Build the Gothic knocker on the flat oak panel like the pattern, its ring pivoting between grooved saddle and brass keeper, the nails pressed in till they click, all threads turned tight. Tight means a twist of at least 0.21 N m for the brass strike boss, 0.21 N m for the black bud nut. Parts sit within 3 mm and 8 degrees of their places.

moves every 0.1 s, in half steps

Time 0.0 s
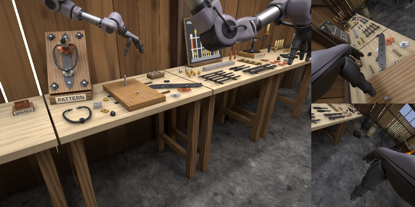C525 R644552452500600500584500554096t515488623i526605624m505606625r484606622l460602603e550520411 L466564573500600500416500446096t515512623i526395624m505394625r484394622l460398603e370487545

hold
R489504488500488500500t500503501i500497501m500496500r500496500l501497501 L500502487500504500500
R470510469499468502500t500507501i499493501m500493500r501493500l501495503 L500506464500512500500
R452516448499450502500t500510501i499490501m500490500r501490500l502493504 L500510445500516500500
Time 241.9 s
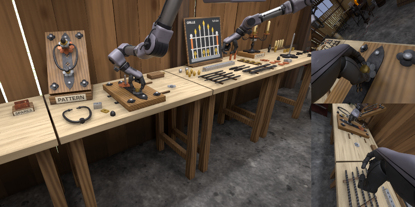C525 R621573588500600500401500512007t515531609i522561610m505544574r489540566l473537560e710488553 L471610531504600500400504500022t515472624i522434625m505435625r488457556l472460551e501539483

Lt503481494i499512496m500509496
Lt502479493i499512496
hold
Lt502484496i499509498m500506498
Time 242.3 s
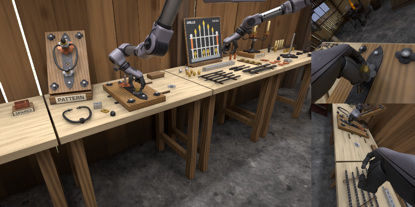C525 R621573587500600500401500512007t515531609i522561610m505544574r489540566l473537560e710488553 L472610531504600499400504507022t515472624i522434625m505436625r488457555l472460551e502539486

L500496496499500502500t501495499i500503499m500502499
L500494496499496502500t500501500i500499500m500499500
L500494496500472500500
L499494497500444500500t501500500i500499500m500499500
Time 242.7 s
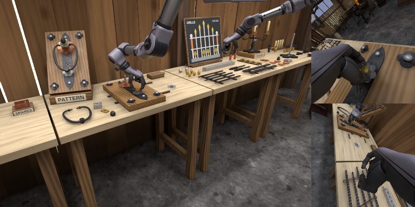C525 R621573587500600500401500512007t515531609i522561610m505544574r489540566l473537560e710488553 L472609531504600499400503493026t515475624i522433625m505434625r488457555l472460551e501539483

L499496497499418502500t501500500i500499500
L500498500499398502500t501502500i500497500m500498500
L501500498502388501500t500504500i500495500m500495500r500501503l500501502
L501500498502388501500t500503500m500494500r500501505l501502505
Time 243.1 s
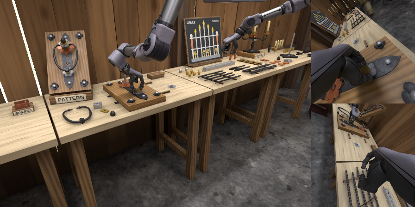C525 R621573587500600500401500512007t515531609i522561610m505544574r489540566l473537560e710488553 L472609531502600500430501428032t515477625i523429625m505430625r488458557l472461552e502538462

L503498499502386501500i500498500m500496500r500501505l501502506
L502498501504390502500m500499500r500501506l500501505
L503498504504386502500r500501505l500500504
L504498502504388502500r500501505
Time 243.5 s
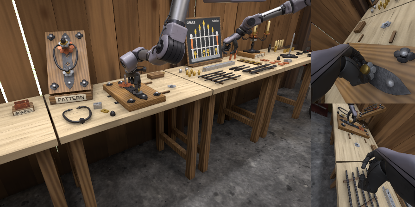C525 R621573587500600500401500512007t515531609i522561610m505544574r489540566l473537560e710488553 L472609530501600501504501400035t515478625i523428625m505428625r489459564l473462558e515537446

L503496504503388504500
L501496503501390503500
L501498503501388503500
L501498503500390504500
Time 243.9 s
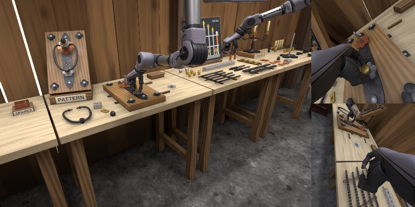C525 R621573587500600500401500512007t515531609i522561610m505544574r489540566l473537560e710488553 L472609530500600500575500434035t515478625i523428625m505428625r489460566l473462559e538542452

L502500505500388504500
L500502504500392504500t500498500i500502500m500502500
L500502504500406504500t500495500i499505500m500505500
L499502502500428504500i499505500m500505500
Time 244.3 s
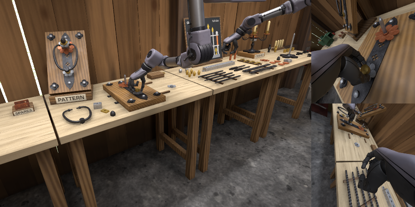C525 R621573587500600500401500512007t515531609i522561610m505544574r489540566l473537560e710488553 L472610531499600499600501494031t515476625i523430626m505430625r489460566l473462559e548545468

L499500502501460503500t500495500i499506500m500505500
L499500502500490500500t500498500i499506500m500505500
L500500500500524500500t500500499i500501500m500505500
L500500500500554500500t500498499i500503499m500501499
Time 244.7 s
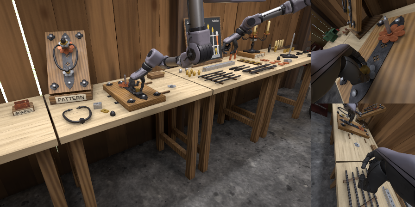C525 R621573587500600500401500512007t515531609i522561610m505544574r489540566l473537560e710488553 L472610531498600499600502499025t515475624i522434626m505436626r489460566l473462559e549545471

L501500498500582500500t501488497i500506498m500503498r500500499l500500499
L501500498503602499500t501482496i499511497m500506497r500500497l500500497
L501500498503608499500t501481495i499511497m500507497
L501498498503608499500t501481495i499512497m500508497r500500497
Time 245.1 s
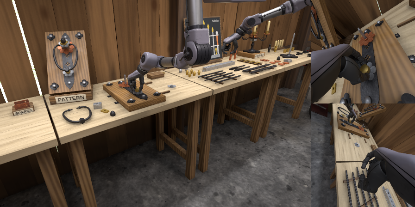C525 R621573587500600500401500512007t515531609i522561610m505544574r489540566l473537560e710488553 L472610531498600501580502440022t515472624i522434626m505435625r489460564l473462557e543543456

L500498500501610498500t501479494i499514496m500509497r500500497l500500498
L500500500501610498500t502480494l500500498
L500500500501610498500r500500497l500500498
L501500498502610496500r500499497l500499498
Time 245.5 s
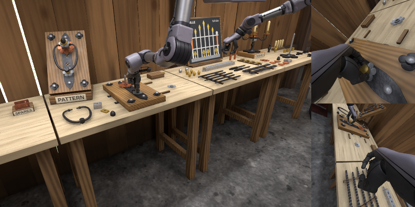C525 R621573587500600500401500512007t515531609i522561610m505544574r489540566l473537560e710488553 L472610531499600502502502400022t515472624i522434626m505435625r489460560l473462554e522539446

L501500498500612496500
L501500498500610496500m500509496r500499497l500499498
L501500498500612496500
L501500498500612496500
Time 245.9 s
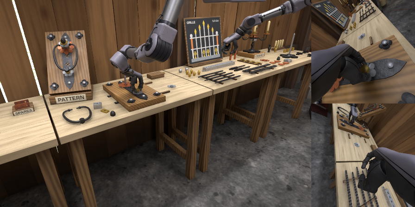C525 R621573587500600500401500512007t515531609i522561610m505544574r489540566l473537560e710488553 L471610531502600502429502430022t515472624i522434626m505435625r488458557l472461552e504537456

L501500498499612497500r500499499l500499499
L501500498499608497500
L501498498498592499500
L501498498498572499500t502486496i499510497m500506498r500499499l500499499
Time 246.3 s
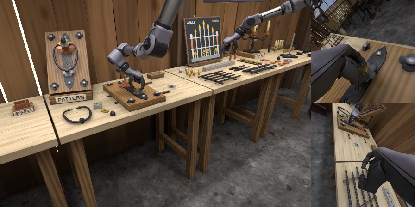C525 R621573588500600500401500512007t515531609i522561610m505544574r489540566l473537560e710488553 L472610531503600500400503495022t514472624i522434626m505435625r488458556l472460551e501539480

L501498498498540499500t503484495i499511496m500507497
L501498498498516499500t503481494i499512496m500508497
Lt502483495i499511497m500507497
Lt503480494i499511497m500508497
Lt502484496i499509498m500506498
Lt501495499i500503499m500502499
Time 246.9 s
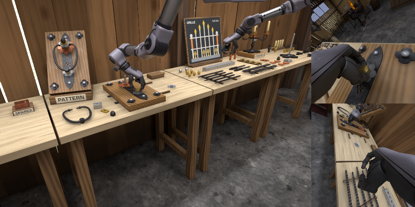C525 R621573587500600500401500512007t515531609i522561610m505544574r489540566l473537560e710488553 L472610531504600499400504507022t515473624i522434626m505436625r488457555l472459551e502539486

L500496496500494500500t500501500i500500499m500499500
L500494496500472500500i500499500
L499494497499444502500t500500499i500499500m500499500
L499496497499416502500t500500499i500499500
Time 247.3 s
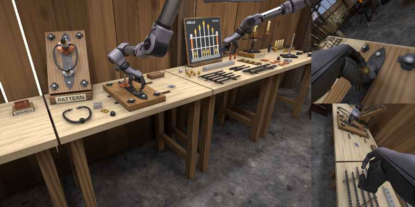C525 R621573587500600500401500512007t515531609i522561610m505544574r489540566l473537560e710488553 L472609531503600499401503487026t515475624i522433626m505433625r488457555l472459551e501539479

L500498500502398501500t500503500i500497500m500498500
L500498500502390501500t500505500i500495500m500495499r500501503l500501502
L500498500502386501500t501503500m500495499r500501505l500501504
L502498501502390501500i500498500r500501505l500501504
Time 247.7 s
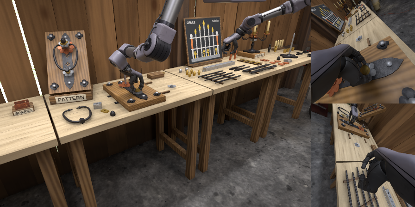C525 R621573587500600500401500512007t515531609i522561610m505544574r489540566l473537560e710488553 L471609531502600500438501422034t515478624i523429626m505429625r488458558l472460552e504537456

L502498501502388501500m500499501r500501505l500501505
L504498502504388502500r500501505l500501504
L504498502504388502500r500501505l500501504
L503498504503390504500t500500501r500501504l500501503
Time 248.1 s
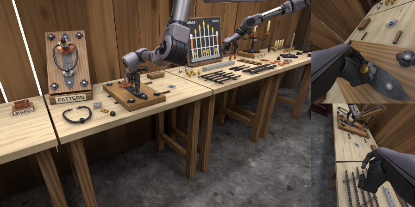C525 R621573587500600500401500512007t515531609i522561610m505544574r489540566l473537560e710488553 L472609530501600501514501401035t515478624i523428626m505428626r489459564l473461558e521539445

L501498503503388504500r500501502
L503496504501388503500
L501498503501388503500
L499500506500388504500
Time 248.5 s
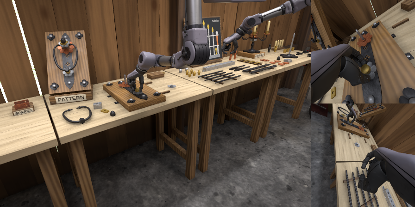C525 R621573587500600500401500512007t515531609i522561610m505544574r489540566l473537560e710488553 L472609530500600500581500442035t515478625i523428626m505428626r489460566l473462560e543543455

L500502504500390504500t500497500i500502500m500503500
L500500504500406504500t500494500i499506500m500506500
L498500504500426504500t500494500
L499500502501458503500t500494500i499506500m500506500
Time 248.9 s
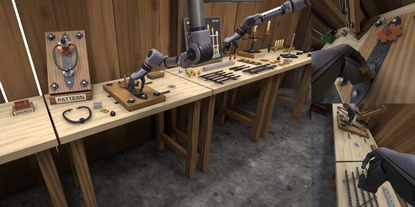C525 R621573587500600500401500512007t515531609i522561610m505544574r489540566l473537560e710488553 L472610531498600499600502506026t515474625i522432626m505433626r489460566l473462560e549545471

L499500502499488502500t500499500i500501500m500506500
L500500500500524500500m500506499
L500500500501556498500t501492498i500505499m500502499
L501502498501582498500t501484496i499509498m500505497r500500497l500500498
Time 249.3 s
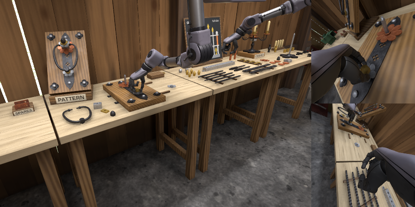C525 R621573587500600500401500512007t515531609i522561610m505544574r489540566l473537560e710488553 L472610531498600499600502492024t515474625i522433626m505436626r489460566l473462560e548545468

L500500500503600499500t501481495i499511497m500506497
L501500498503606499500m500507497r500500497l500500497
L501500498502610501500t502480494i499512497m500508497r500500497
L500500500500610500500t502479493i499513496m500509496r500500497l500500498
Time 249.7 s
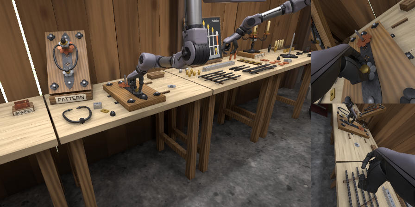C525 R621573587500600500401500512007t515531609i522561610m505544574r489540566l473537560e710488553 L472610531498600501566502425022t514472625i522434626m505436625r489460562l473462557e539542452

L500500500501608498500t503478493l500500498
L500500500501612498500i499514496r500500497l500500498
L501500498499612497500l500500498
L501500498500612496500
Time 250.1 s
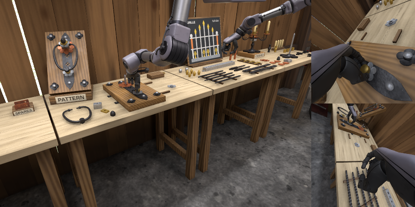C525 R621573587500600500401500512007t515531609i522561610m505544574r489540566l473537560e710488553 L471610531499600502492502400022t514472624i522434626m505436625r489460559l473462555e516538446

L501500498500612496500r500499498l500499498
L501500498499610497500
L501500498499610497500
L502500496499610497500r500499499l500499498
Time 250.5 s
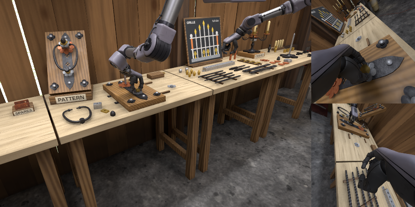C525 R621573587500600500401500512007t515531609i522561610m505544574r489540566l473537560e710488553 L471610531502600502422503438022t514472624i522434626m505436625r488459557l473461553e502538462

L502500496499608497500
L502500496498594499500t503482494i499512496m500508497r500499499
L502498496498570499500t503485496i499510497m500506498r500499499l500499499
L502498496498542499500
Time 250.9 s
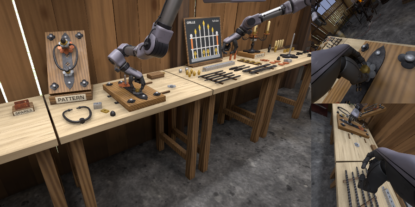C525 R621573588500600500401500512007t515531609i522561610m505544574r489540566l473537560e710488553 L472610531503600501400503500022t514473624i522434626m505436625r488458556l472460551e501539483

Lt504481495i499510497m500507498
L500500496497502501500t503479494i499512497m500508497
Lt504477492i499513496m500509496
hold
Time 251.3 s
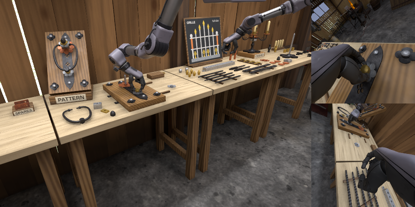C525 R621573588500600500401500512007t515531609i522561610m505544574r489540566l473537560e710488553 L472610531504600499400504507022t514473624i522434626m505437625r488457556l472459550e502539486

L500498496t503483495i499510497m500506497
Lt501494499i500503499m500502499
L500496496500494500500t500501500i500499500m500499500
L500494496500472500500
L498494495499444502500i500499500m500499500
L497496496499418502500t501500500i500499500m500499500
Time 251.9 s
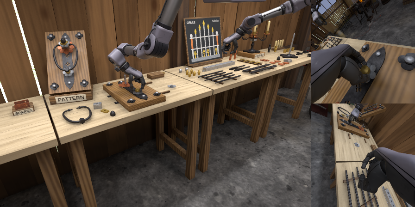C525 R621573587500600500401500512007t515531609i522561610m505544574r489540566l473537560e710488553 L472609531503600499401503487026t514475625i522433626m505434626r488457556l472459550e501539479

L498498499500398500500t500502500i500497500m500498500
L500498500502388501500t500505500i501495500m500494499r500501503l500501502
L503498499502388501500t500504500m500494499r500501505l501502505
L502498501502386501500t501502500r500501505l501502506
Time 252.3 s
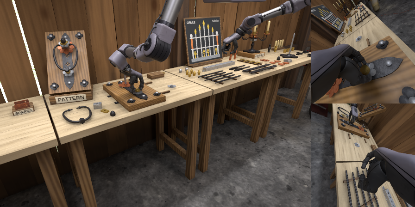C525 R621573587500600500401500512007t515531609i522561610m505544574r489540566l473537560e710488553 L471609531502600500429501429033t514478625i523429626m505430625r488458557l472460551e504537456

L502498501502386501500m500499500r500501506l501502506
L503496504504388502500r500501505l500501504
L503496504504388502500i500501500m500501501r500501504
L503496504503388504500m500501500r500501503l500500501
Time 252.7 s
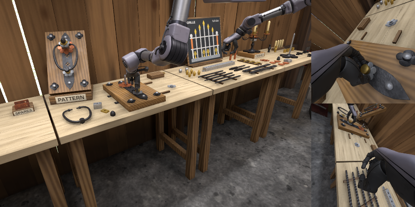C525 R621573587500600500401500512007t515531609i522561610m505544574r489540566l473537560e710488553 L471609530501600500514500401036t515479625i523428626m505427625r489459564l473462558e521539445

L503496504503388504500l500500501
L503496504503386504500
L503498504503386504500
L502500505500386504500
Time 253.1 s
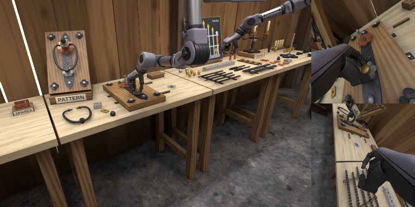C525 R621573587500600500401500512007t515531609i522561610m505544574r489540566l473537560e710488553 L472609530500600500575500434035t515479625i523429626m505428625r489460566l473462559e543543456

L500500504500392504500t500498500i500503500m500501500
L497500505502408505500t500494500i499506500m500505500
L498500504501428503500i499506500
L499500502501458503500t500495500i499507500m500505500
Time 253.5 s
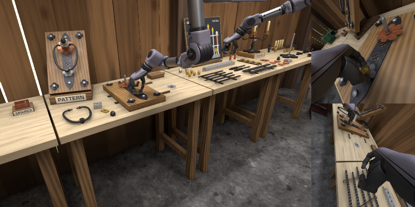C525 R621573587500600500401500512007t515531609i522561610m505544574r489540566l473537560e710488553 L472610531498600499600502506027t515475625i522433626m505432625r489460566l473462559e548545471

L499500502501490503500t500500499i500502499m500505500
L501500498500524500500m500505500
L501500498501554498500m500505500
L501500498501582498500t500494499i499506499m500501499
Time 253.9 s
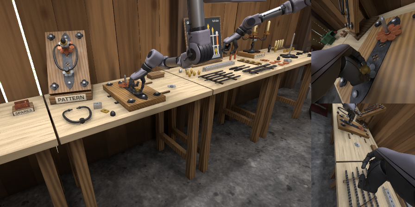C525 R621573587500600500401500512007t515531609i522561610m505544574r489540566l473537560e710488553 L472610531498600499600502492025t515475624i522433625m505436626r489460566l473462559e548545468

L500500500501600498500t501486497i499510498m500504497r500500497l500500498
L502500501503606499500t502479495i499514497m500508496
L502500501503610499500t502479494i499514496m500509496r500500497l500500497
L501500498503610499500i499514496r500500497
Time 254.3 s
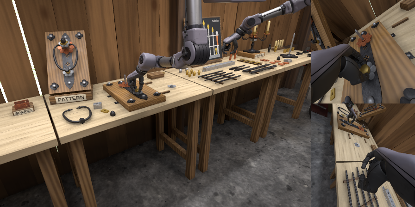C525 R621573587500600500401500512007t515531609i522561610m505544574r489540566l473537560e710488553 L471610531498600501567502426022t515472624i522434626m505437624r489460563l473462557e539542452

L501500498501610498500i499515496r500500497l500500498
L503500499501610498500r500500497l500500498
L503500499499614497500r500500497l500500498
L501500498500612496500
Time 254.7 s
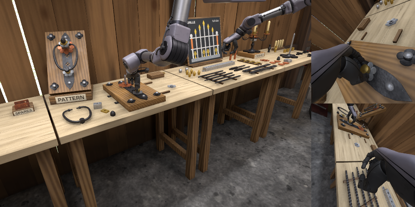C525 R621573587500600500401500512007t515531609i522561610m505544574r489540566l473537560e710488553 L471610531499600502503502400022t514472624i522434626m505436625r489460560l473462555e516538446

L501500498500612496500r500499497l500499498
L502500496500612496500
L502500496499612497500
L502500496499610497500t504480494m500508497r500499499l500499498
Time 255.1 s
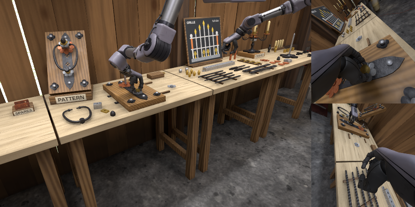C525 R621573588500600500401500512007t515531609i522561610m505544574r489540566l473537560e710488553 L471610531502600502423503437022t514472624i522434626m505436625r488459557l473462553e502538462

L500500496498610499500
L500500496498592499500
L500500496498570499500r500498499l500499499
L500498496498540499500
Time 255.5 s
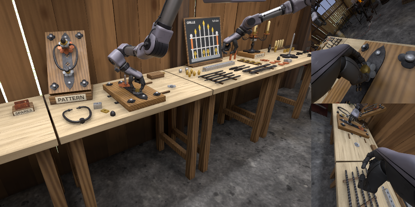C525 R621573588500600500401500512007t515531609i522561610m505544574r489540566l473537560e710488553 L472610531504600500400504500022t514472624i522434626m505436625r488458556l472461551e501539483

hold
L500500496497502501500
hold
hold
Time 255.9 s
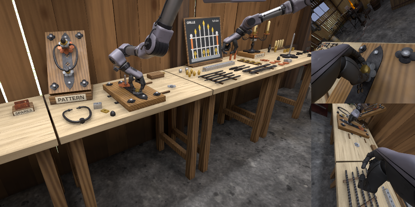C525 R621573588500600500401500512007t515531609i522561610m505544574r489540566l473537560e710488553 L472610531504600499400504507022t514472624i522434626m505437625r488457555l472460551e502539486

L500498496t503485496i499511497m500506498
L498496495500494500500t501495499i500504499m500502499
L498494495500472500500t500501500i500499500m500499500
L498492495499444502500
L498494495499416502500t501500500i500499500m500499500
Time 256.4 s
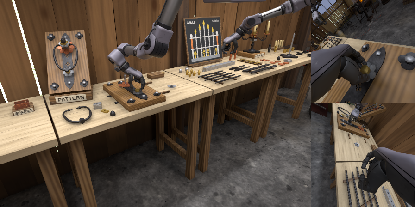C525 R621573587500600500401500512007t515531609i522561610m505544574r489540566l473537560e710488553 L472609531503600499401503487026t514474624i522433626m505434626r488457555l472460551e501539479

L501498498500398500500t501500500i500499500
L500498500502390501500t500503500i500497500m500499499
L500498500502388501500t500505500i501494500m500496499r500501503l500501502
L502498501502386501500t500504500i500496499m500495499r500501505l500501504
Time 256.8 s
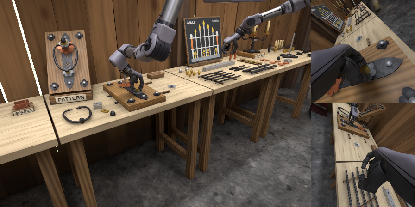C525 R621573587500600500401500512007t515531609i522561610m505544574r489540566l473537560e710488553 L472609531502600500430501429029t514475624i522431626m505432625r488457556l472460551e504537456

L502498501504388502500t501502500r500501505l500501504
L503496504504386502500r500501505l500501505
L503496504504386502500m500500501r500501505l500501504
L502496505504388502500r500501504l500501504
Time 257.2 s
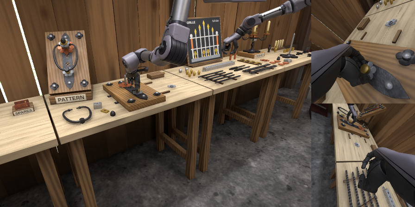C525 R621573587500600500401500512007t515531609i522561610m505544574r489540566l473537560e710488553 L471610530501600500503500400036t515478624i523428625m505427625r488458562l473462556e521539445

L503496504503386504500i500501500m500501500r500501503
L503496504503386504500r500501502
L502498505503388504500
L501498507500390504500
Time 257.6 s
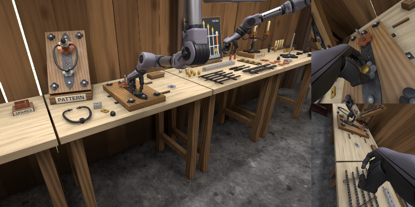C525 R621573587500600500401500512007t515531609i522561610m505544574r489540566l473537560e710488553 L472610530500600500581501442035t515478624i523429625m505428625r489460566l473462559e543543455

L502500505500390504500t500499500i500502500m500501500
L500500504502408505500t500495500i500505500m500504500
L498500504501426503500
L499500502501458503500t500496500i500505500m500504500
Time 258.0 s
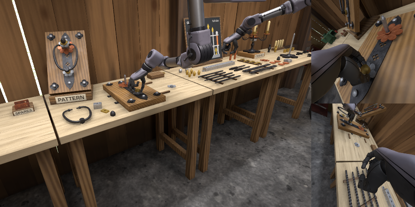C525 R621573587500600500401500512007t515531609i522561610m505544574r489540566l473537560e710488553 L472610531498600499600502506028t515475624i522432625m505431625r489460566l473462559e548545471

L499500502502488501500t500496500i500501500m500504500
L500500500500524500500t500501500i500499500m500504500
L498500499500556500500m500504500
L501500498501582498500t500498500i500502500m500499500
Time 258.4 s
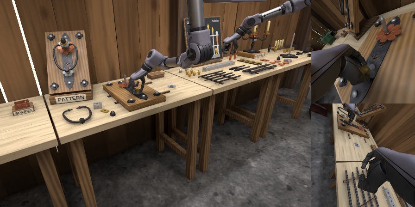C525 R621573587500600500401500512007t515531609i522561610m505544574r489540566l473537560e710488553 L472610531498600499600502492027t515475624i522432626m505435625r489460566l473462559e548545468

L501500498503600499500t501490498i500506499m500503499r500500499
L500500500503610499500t501483496i499510498m500506497r500500497l500500497
L498498499503610499500t502478493i499513496m500510496
L498498499503606499500t501480494r500500497
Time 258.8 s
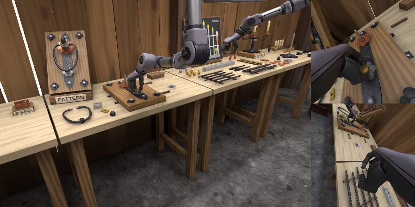C525 R621573587500600500401500512007t515531609i522561610m505544574r489540566l473537560e710488553 L472611531498600501573502432023t515472624i522433626m505435625r489460564l473462558e539542452

L500498500501604498500m500510496r500500497l500500498
L500498500501608498500l500500498
L501498498502612496500r500500497l500500498
L501498498500612496500
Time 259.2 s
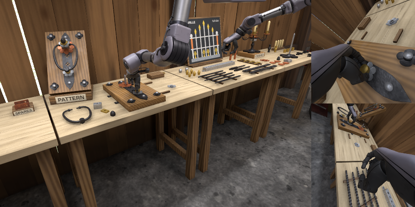C525 R621573587500600500401500512007t515531609i522561610m505544574r489540566l473537560e710488553 L472611531499600502494502400022t515472624i522434625m505435625r489460561l473462555e516538446

L501498498500612496500t502480494r500499497l500499498
L501498498500610496500
L501498498500608496500
L501498498499610497500r500499498l500499498
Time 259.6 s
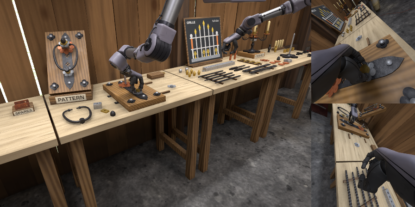C525 R621573587500600500401500512007t515531609i522561610m505544574r489540566l473537560e710488553 L471611531502600501423503436022t514471624i522434625m505435625r488459558l473461553e502538462

L501498498499608497500
L501498498499594497500
L501498498498574499500
L502498496498544499500
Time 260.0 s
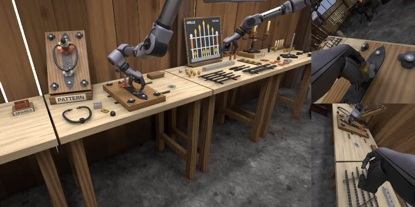C525 R621573587500600500401500512007t515531609i522561610m505544574r489540566l473537560e710488553 L471611531503600500400503500022t514472624i522434625m505435625r488458556l472461551e501539484

hold
hold
hold
L500496496t503483495i499509497m500508497r500499500l500499500
